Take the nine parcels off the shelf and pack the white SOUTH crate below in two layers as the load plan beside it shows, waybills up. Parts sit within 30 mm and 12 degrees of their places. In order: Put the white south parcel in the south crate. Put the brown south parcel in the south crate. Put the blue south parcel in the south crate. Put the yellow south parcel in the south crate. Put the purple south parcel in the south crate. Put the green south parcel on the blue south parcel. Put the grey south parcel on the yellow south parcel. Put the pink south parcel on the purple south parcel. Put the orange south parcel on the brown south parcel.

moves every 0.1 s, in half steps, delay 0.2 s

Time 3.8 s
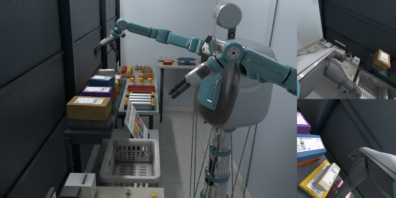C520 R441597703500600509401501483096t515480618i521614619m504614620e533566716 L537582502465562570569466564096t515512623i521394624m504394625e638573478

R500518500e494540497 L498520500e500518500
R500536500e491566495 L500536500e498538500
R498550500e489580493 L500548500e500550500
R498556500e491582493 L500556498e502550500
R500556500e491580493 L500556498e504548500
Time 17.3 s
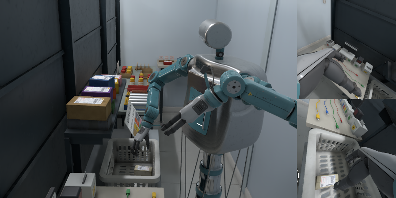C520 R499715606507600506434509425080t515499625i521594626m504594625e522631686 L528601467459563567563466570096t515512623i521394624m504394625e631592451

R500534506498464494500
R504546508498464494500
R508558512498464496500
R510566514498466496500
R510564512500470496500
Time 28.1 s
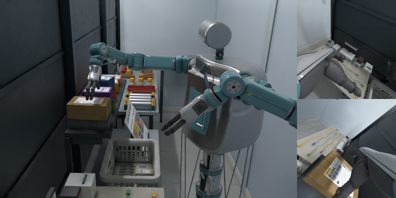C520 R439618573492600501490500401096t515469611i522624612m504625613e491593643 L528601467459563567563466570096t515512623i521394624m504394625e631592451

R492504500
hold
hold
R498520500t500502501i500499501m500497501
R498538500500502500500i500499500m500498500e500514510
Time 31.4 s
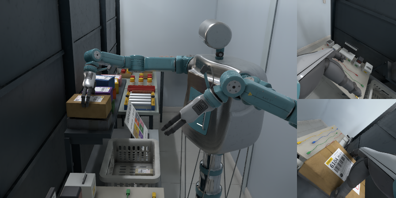C520 R435625573493600501490500400096t516480618i521615618m504615620e490595641 L528601467459562567563466570096t515512623i521394624m504394625e631592451

R504496500t498512504i499490504
R518488500500502500500t499513504i499489504m500495501
R538480497500504500500
R568480496500508502500
R594486494498510502500
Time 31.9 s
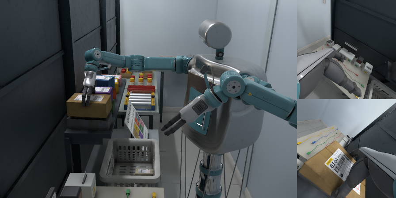C520 R439623573493600501489500401096t515480618i521615618m504614620e491595644 L528601467459562567563466570096t515512623i521394624m504394625e631592451

R608490493498512500500e514506564
R612492491498512500500e513498554
R614492491498514500500e511494540
R614494489498516498500e509494528
R612500489498520496500e506490518
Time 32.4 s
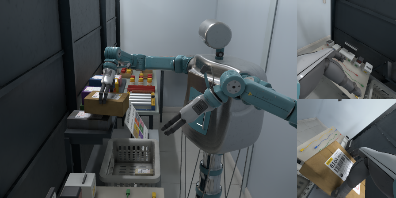C520 R466620571491600500477498403096t515481618i521615618m504614620e494596659 L528601467459562567563466570096t515512623i521394624m504394625e630592451

R610510491500522496500e502492506
R596534492502526496500e496508494
R578562492502530494500e494524486
R552584495502532494500e496536484
R534596499502532494500e500544484
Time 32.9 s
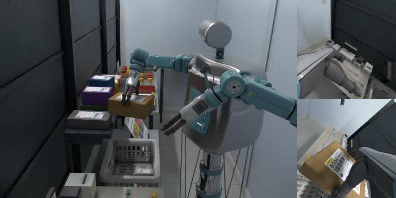C520 R491626569493600502459499409096t515481618i521615618m504614620e494597660 L528601467459563567563466570096t515512623i521394624m504394625e630593451

R520606506502534494500
R510608510502536496500
R500604514502538498500
R494600518500538500500
R489594524500538502500
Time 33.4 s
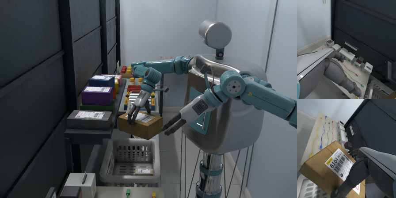C520 R498653570499600505433503426096t515481618i521615618m504614620e495612656 L528601467459563567563466570096t515512623i521394624m504394625e631592451

R483586526500538504500e518548504
R473580527500538504500e516538504
R465576529500538504500e516534504
R459572529500536504500e516532504
R455568531502536502500e514528500
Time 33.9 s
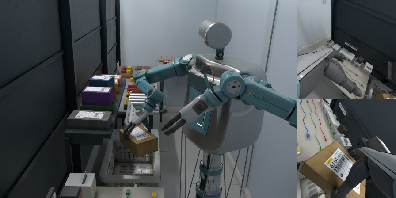C520 R491679577498600505409501458096t515481618i521615618m504614620e500624657 L528601467459563567563466570096t515512623i521394624m504394625e631592451

R451564531502538502500e512526496
R449560531502538504500e512524494
R453554529502532504500e510522492
R459544523500526502500e508518492
R470532517500520502500e506514492
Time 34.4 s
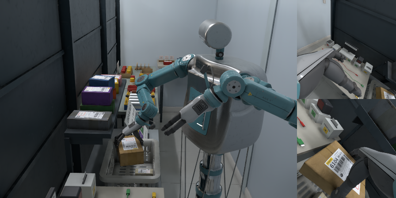C520 R480695585498600507401499487096t515481618i521615618m504614620e503631656 L528601467459562567563466570096t515512623i521394624m504394625e631592451

R480522512500514502500e504508492
R490510506500508502500
hold
hold
hold
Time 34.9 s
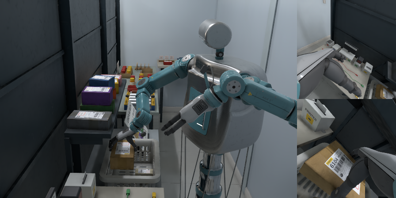C520 R474702588498600508400498501096t515481618i521615618m504614620e504634655 L528601467459563567563466570096t515512623i521394624m504394625e631592451

Rt499511504i500489504
R500510498
R500530498
R500556498
R496580498
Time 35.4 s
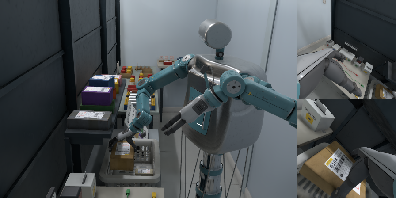C520 R474705588498600508400498501096t514480618i522615618m504614620e505635654 L528601467459563567563466570096t515512623i521394624m504394625e631592451

R496590496e517534472
R496588498e517532468
R496580498e519530470
R500574500498500500500e521528469
R502568500e521526469
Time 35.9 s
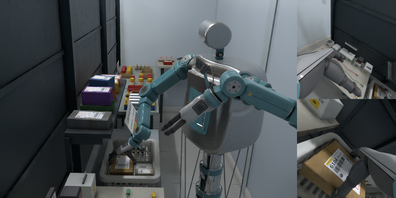C520 R473729587498600508400498501096t514479618i522614618m504614620e510644647 L528601467459563567563466570096t515512623i521394624m504394625e630592451

R502564500e521526467
R500556500
R500546500t501513504
R500534500
R500526500
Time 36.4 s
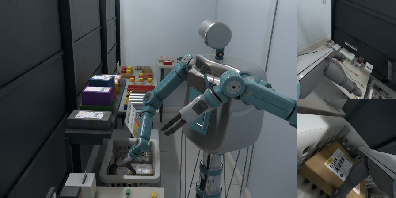C520 R473744588498600507400498501096t515480618i522614618m504614620e516650638 L528601467459563567563466570096t515512623i521394624m504394625e631592451

R500520500t499506502i500495502m500498500
Rt499500500i500499500m499500500
Rt497499499i500501499m500501499
Rt500498499i500501499m500501499
Rt501498499i500501499m500502499
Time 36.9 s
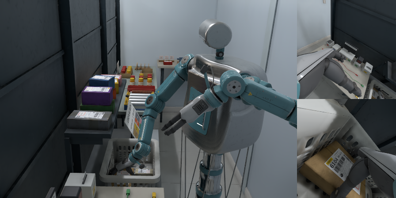C520 R473748587498600507400498501096t515479618i522617617m504616619e518652635 L528601467459562567563466570096t515512623i521394624m504394625e631592451

Rt501498499i500501499m500502499
Rt499498499m500501499
Rt497498499
R502500500500500502500t499498498i500501499m500501498
R504500500500500504500m500502498
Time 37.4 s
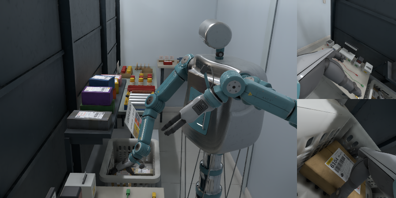C520 R473748588498600507400498501096t513475616i522619615m504618617e518652635 L528601467459563567563466570096t515512623i521394624m504394625e631592451

R508496500500500514500t501499499i500501499
R508488500501500528500t501499500
R508480500501500536500t501501501i499502499m500502500
R508478500501500538500t501505503i499499501m500499501
R506478498501500536500t501510504i499496502m500497501e514512490
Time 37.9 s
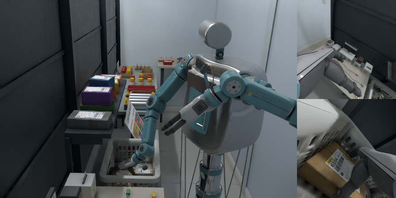C520 R474746588481598508402481501096t515474615i522621614m504621616e521654636 L528601467459563567563466570096t515512623i521394624m504394625e631592451

R502482498501500530500t501500500i500500501m500498501
R492488498500500520500t500499500i500498502m500497503
R484496500t500495498i500498503
R480500500t499500500i500499500m500501499
R480500502t500508503i500496501m500500499
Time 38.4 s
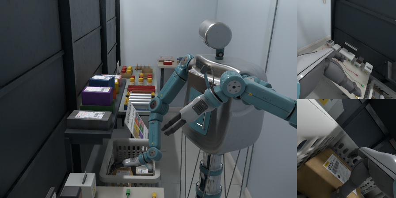C520 R472742587460591508408460501096t515474615i521618617m504617619e524656634 L528601467459562567563466570096t515512623i521394624m504394625e631592451

R484500502t500515506i500493502m500497500
Rt500515506i500493503
Rt501513505i500495502
Rt501513504i500496502m500497501
hold
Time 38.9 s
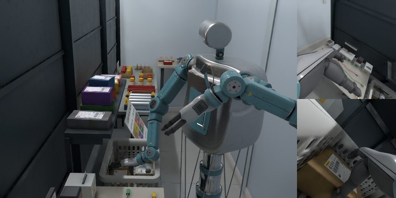C520 R470742587461592508408460501096t515483619i521610619m504615618e523656633 L528601467459562567563466570096t515512623i521394624m504394625e631592451

Rt501509503m500498501
Rt501492498i501507498m500503501
Rt500490496m500504500
Rt499491496i500506498
Rt500497498
